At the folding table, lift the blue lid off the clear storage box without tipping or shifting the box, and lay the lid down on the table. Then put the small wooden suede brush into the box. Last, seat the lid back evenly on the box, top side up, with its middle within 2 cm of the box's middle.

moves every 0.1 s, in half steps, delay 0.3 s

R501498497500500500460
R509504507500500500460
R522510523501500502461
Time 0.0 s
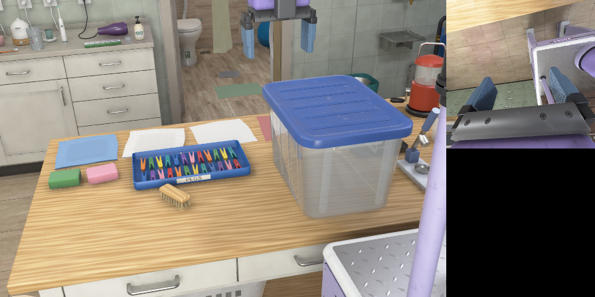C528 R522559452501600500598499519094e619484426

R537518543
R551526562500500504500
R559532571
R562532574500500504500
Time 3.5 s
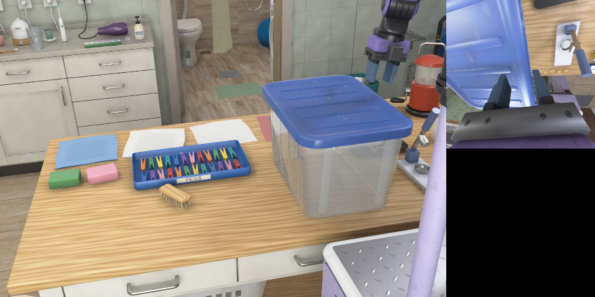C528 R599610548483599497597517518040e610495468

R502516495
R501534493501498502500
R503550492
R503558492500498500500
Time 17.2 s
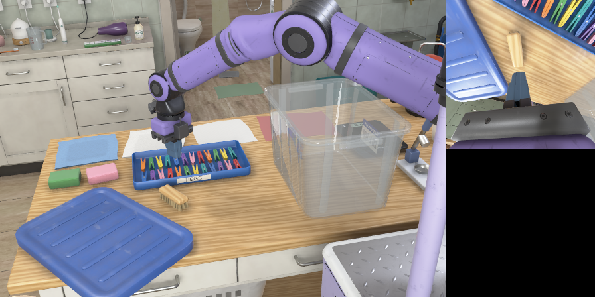C528 R462647523500600500571500570008e537552466

R487574494500506500527
R489568494500506500500
R494548496
R497524497
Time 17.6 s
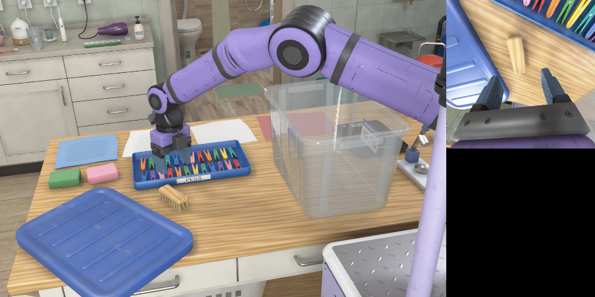C528 R459659522500600499574500567075e534561468

hold
hold
hold
hold
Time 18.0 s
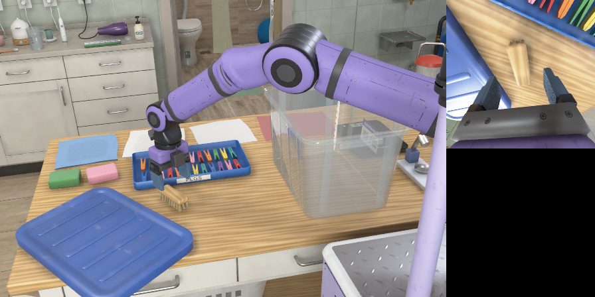C528 R458666522500600500575500566075e532566468

hold
hold
R504496499
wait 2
R502498499
hold
R502506499
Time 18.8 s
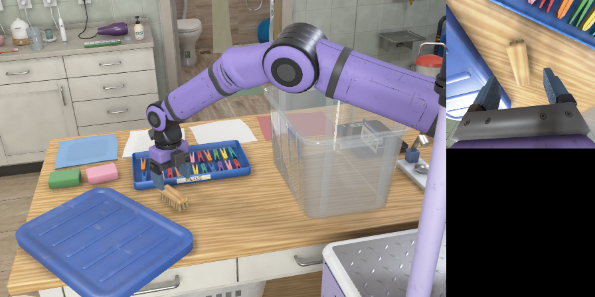C528 R458666522500600500575500566075e532566468

R502520499
R502534499
R501544497
R501546497
R502538499
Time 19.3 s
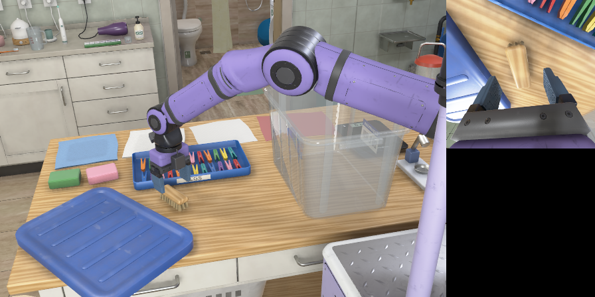C528 R458671522500600499575500566075e532569469

R504526499
R501510497
R501500497
hold
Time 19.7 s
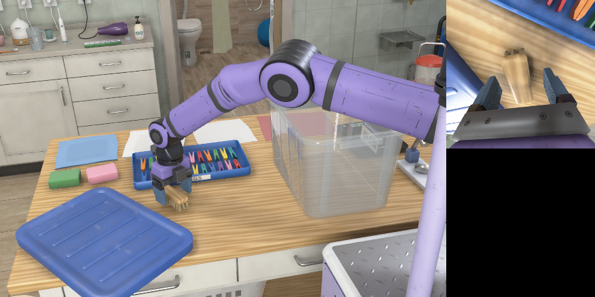C528 R459680522500600499575500566075e531575470

R502498499500502500460
R502496499500502500460
R501496497502500499460
R501496497503500501460
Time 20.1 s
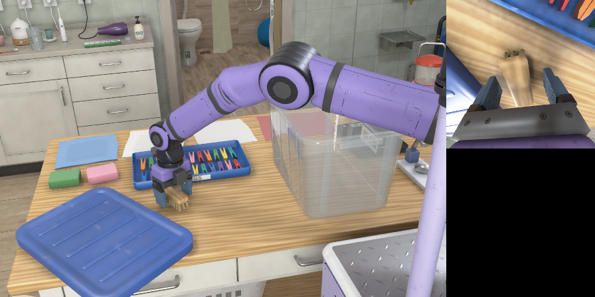C528 R458680522500600499575500566072e531575470

R501498497501500502490
R502498499500500500490
R502498499500500500490
R502498499
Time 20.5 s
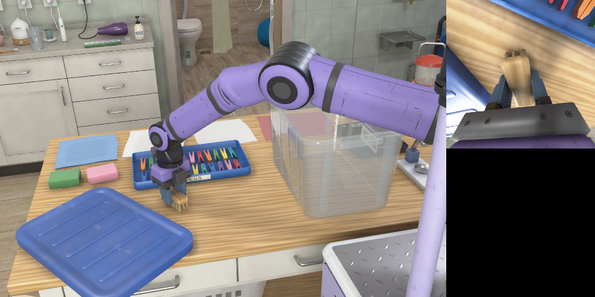C528 R458680522500600500575500566035e530575470

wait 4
R502476499
R502448499
R502416499
R504398499
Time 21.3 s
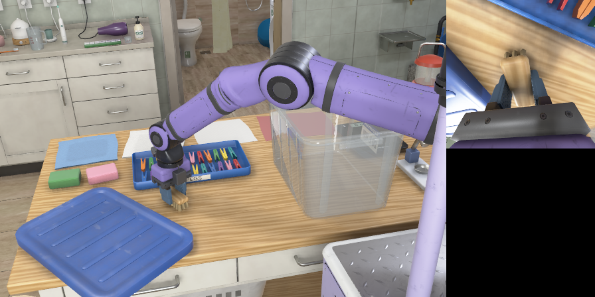C528 R458680522500600500575500566035e531574470

R508386499e517430483
R515386500
R523388504
R532390504
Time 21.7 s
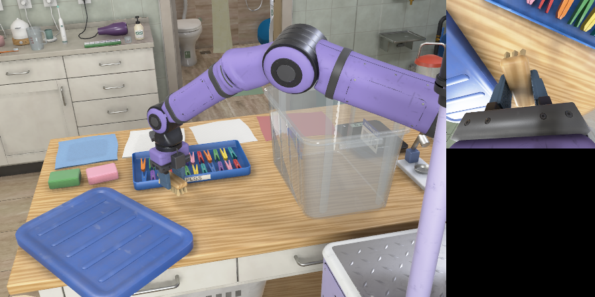C528 R459662522500600500575500566035e534560467

R543398504
R552400507
R566408510
R575418511
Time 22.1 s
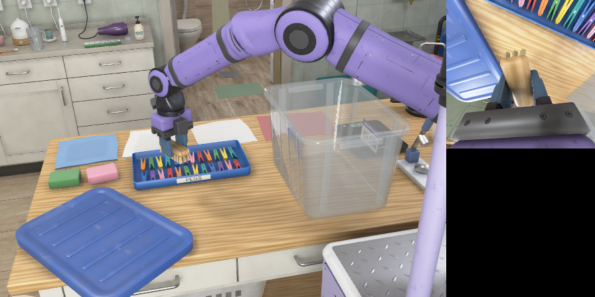C528 R464638523500600500575500566035e541543464

R585430513
R594438514e556432488
R601452516
R605462516
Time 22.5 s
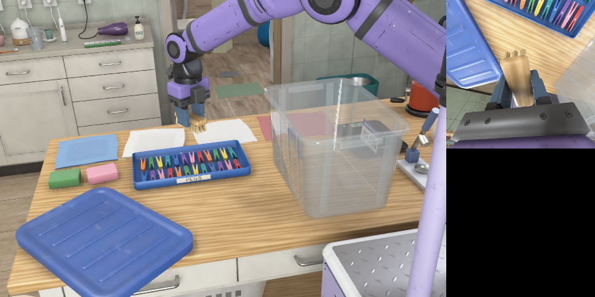C528 R481618526500600500575500566035e553526462

R608474517
R610480516
R610488516
R608494517
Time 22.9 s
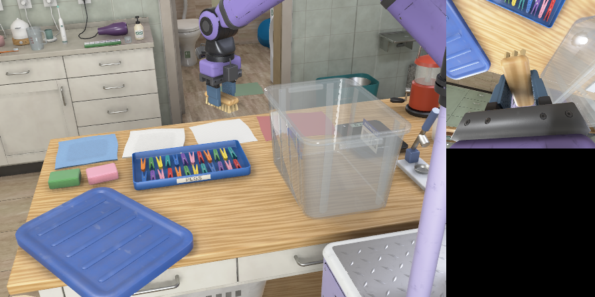C528 R500611529499600500575500566035e566513461

R611496518e549470498
R613496517
R607498515
R608498517
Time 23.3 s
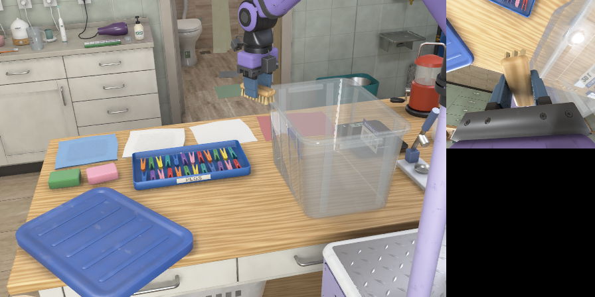C528 R524609533500600500575500566035e579505461

R608508517
R605522516
R590548514
R571572510
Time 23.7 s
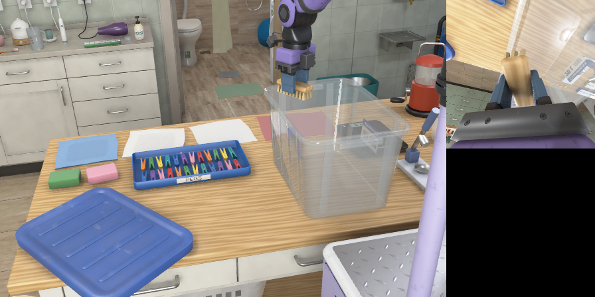C528 R547609538499600500575501566035e589500462

R543590506
R522602502e466540550
R506604500502500499500e461548552
R501608497
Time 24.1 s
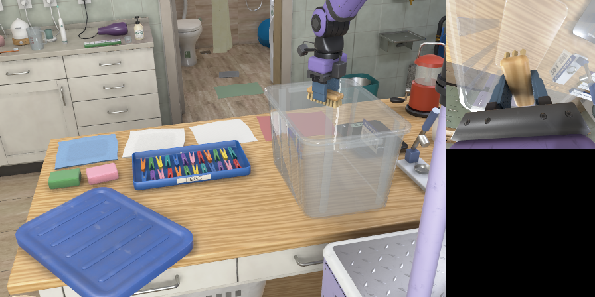C528 R565622541499600500575501566035e591502470

R501608497
R501608497500500500500
R502608499
R500602500
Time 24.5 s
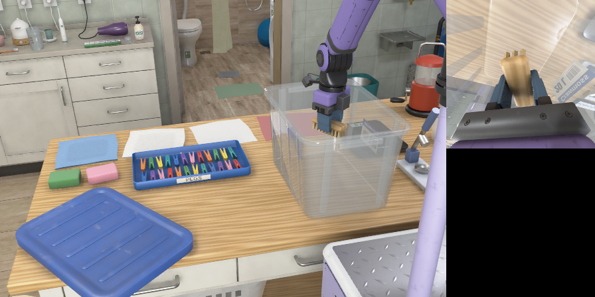C528 R567646541500600500575500566035e584514482

R499590498
R499576498
R501552497
R501534497
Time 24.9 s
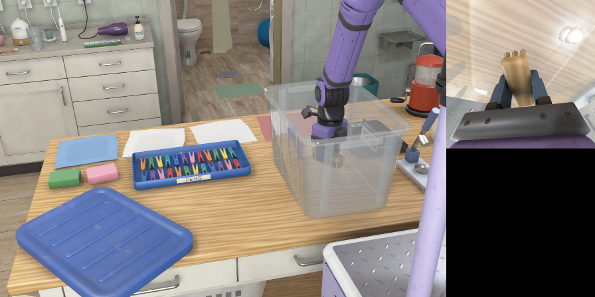C528 R567669541500600500575500566035e579528496

hold
R502506499
hold
hold
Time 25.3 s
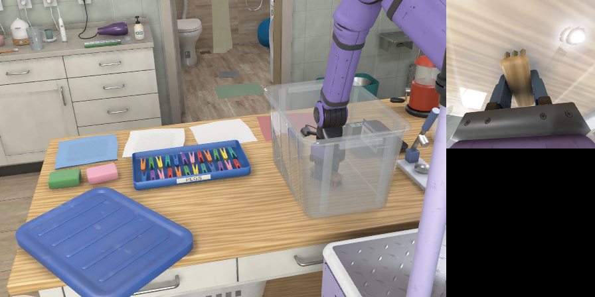C528 R567679541500600500575500566035e578533500

R502506499500500500523
hold
hold
hold
R499484498
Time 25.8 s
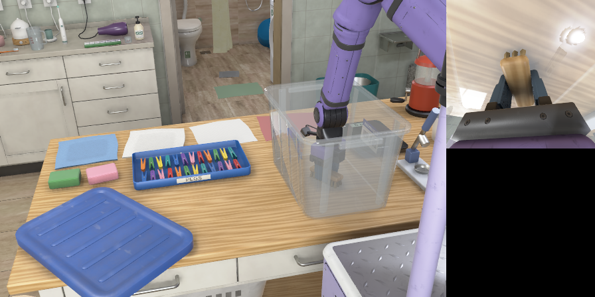C528 R567679541500600500575500566052e578534501

R499462498
R501434497
R502408499e506440446
R501392497e511432435
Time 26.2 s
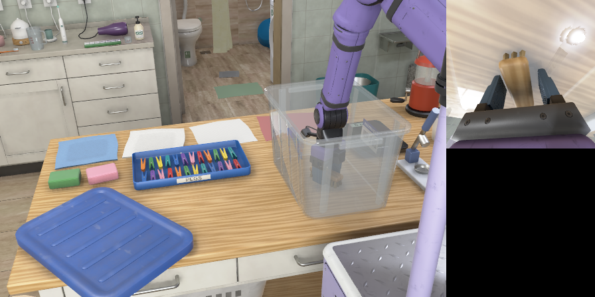C528 R566676541500600500575500566058e579532499

R499386498
R502386499
R501388497
R499388498
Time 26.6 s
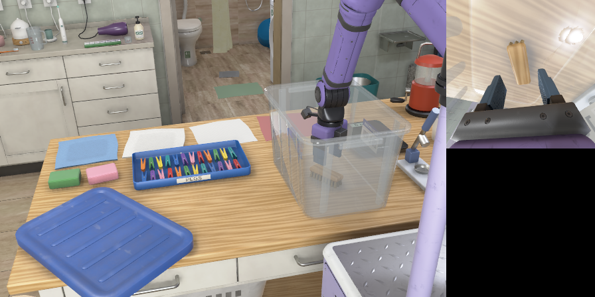C528 R567658541500600500575500566058e582517486

R497386497
R484390493
R466400490
R441416483498498501500
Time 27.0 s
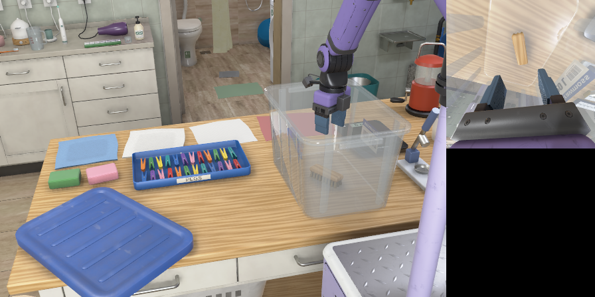C528 R566630541500600500575500566058e589505472

R417442475e482494466
R401470473499498503482e466506479
R394488471497496503500e460514490
R390496468497496503500
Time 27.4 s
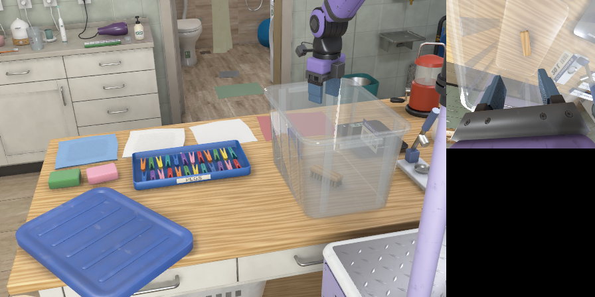C528 R557614538499600499575501566058e590500463

R390498468497498503500
R391498470497498503500
R391498470
R391498470499498503500
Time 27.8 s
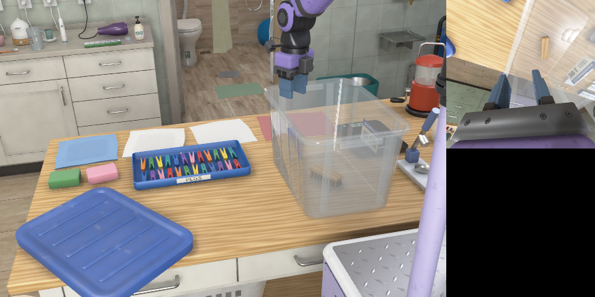C528 R534611532498600498573503568040e581503461

R393498470500496504500
R393498470497496503500e447536496
R393498470497498503500
R393500470497498503500
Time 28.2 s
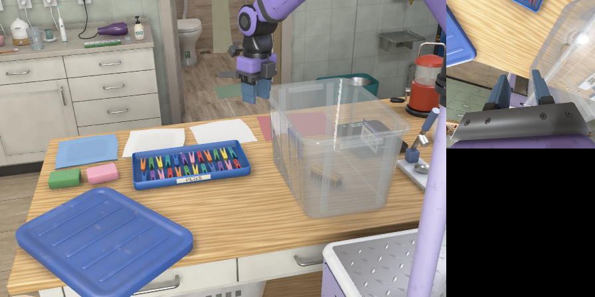C528 R510611526496600496572505569040e571510461

R393500470
R394506471499498503500
R393512470498496505500
R398524472498496505500
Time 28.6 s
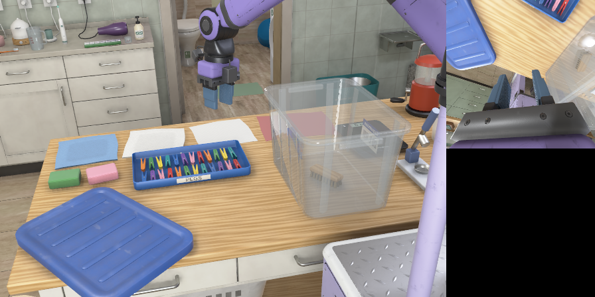C528 R487612520495600494571508570040e559519460

R403536472497498503500
R407552473497498503500
R418566477498496505500e443590508
R432578480498496505500
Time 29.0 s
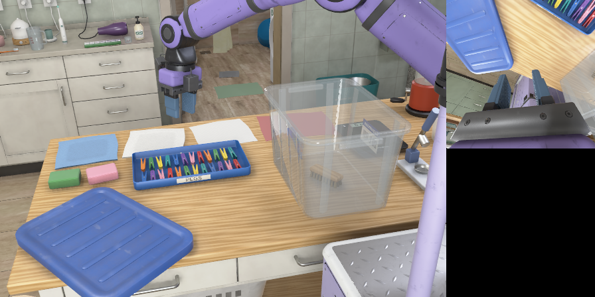C528 R464616514493599492569511572040e546534462

R444590484497496503500
R459600489497498503500
R473604491498498505500
R484604493498498505500
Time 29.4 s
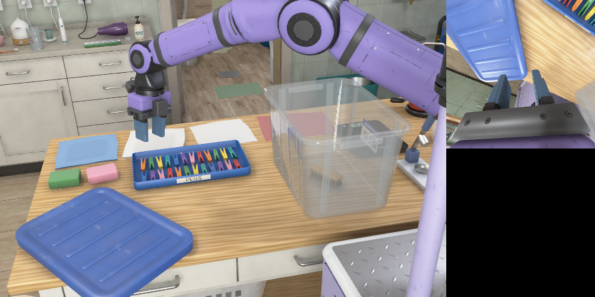C528 R446631509491599490567514573040e535553464

R492604497497498503500
R499594498
R502574499
R502542499
